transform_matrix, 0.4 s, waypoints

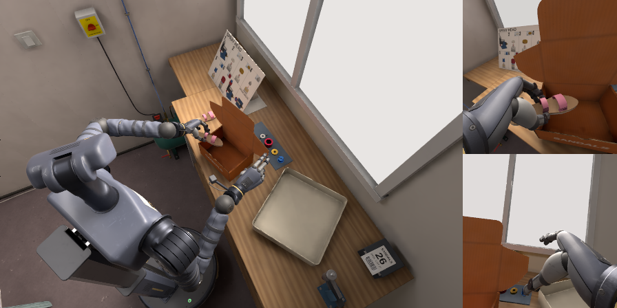R 524 -198 253, 84 22 -50, 54 -45 71, 96, tips 15 -12 123, 23 106 124, 6 106 125, -10 40 66, -22 39 60. L 554 111 158, 23 -44 -87, -95 -29 -10, 27, tips 16 -22 124, 24 -64 125, 6 -65 125, -10 -43 56, -22 -42 51. Base. Camera 61 -441 1223, 39 31 -86, 60 -80 -2
right matrix: 0.071 0.541 0.838 0.524 0.866 -0.451 0.218 -0.198 0.496 0.710 -0.501 0.253; gripper: 0.096; thumb: 0.015 -0.012 0.123; index: 0.023 0.106 0.124; middle: 0.006 0.106 0.125; ring: -0.010 0.040 0.066; little: -0.022 0.039 0.060
left matrix: 0.207 -0.952 0.226 0.554 -0.850 -0.289 -0.440 0.111 0.484 -0.101 -0.869 0.158; gripper: 0.027; thumb: 0.016 -0.022 0.124; index: 0.024 -0.064 0.125; middle: 0.006 -0.065 0.125; ring: -0.010 -0.043 0.056; little: -0.022 -0.042 0.051
base: 0.000 0.000 0.000

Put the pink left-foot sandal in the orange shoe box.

right matrix: 0.071 0.542 0.837 0.524 0.866 -0.451 0.218 -0.199 0.496 0.709 -0.502 0.253; ring: -0.010 0.041 0.067; little: -0.021 0.040 0.061
left matrix: -0.143 -0.989 0.042 0.585 -0.879 0.108 -0.464 0.022 0.454 -0.103 -0.885 0.145; gripper: 0.012; thumb: 0.016 -0.037 0.121; index: 0.023 -0.057 0.123; middle: 0.006 -0.058 0.122; little: -0.021 -0.042 0.051
